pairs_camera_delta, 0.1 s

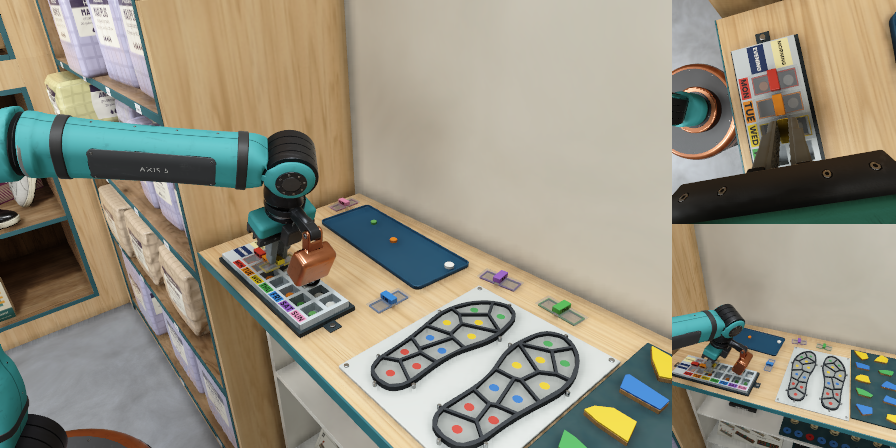R -111 57 931, -18 67 72, 81 -32 49, 13. Camera 523, -7 -89 -46

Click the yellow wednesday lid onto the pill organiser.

position x=+1 y=+7 z=+2 rotation rx=-0.2 ry=+0.0 rz=-0.1 grip=-13
